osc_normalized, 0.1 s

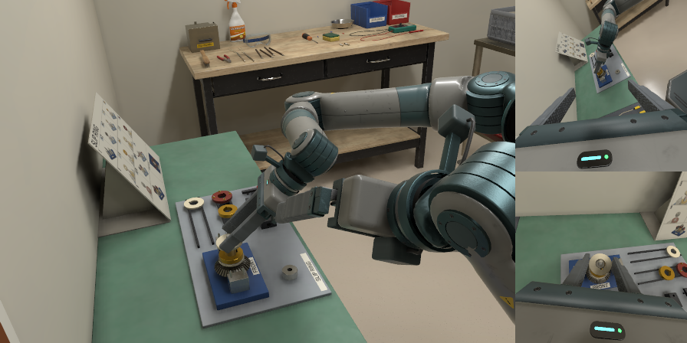R 659 -334 116, 65 -29 -70, -40 -92 0, 55. L 615 23 348, 2 -83 -56, -88 25 -40, 128. Base. Camera 863 439 685, -30 -83 -47, -92 38 -8

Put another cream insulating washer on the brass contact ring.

[0.000, 0.000, -0.013, 0.000, 0.000, 0.000, 0.30, 0.000, 0.000, 0.000, 0.000, 0.000, 0.000, -1.00, 0.000, 0.000, 0.000]
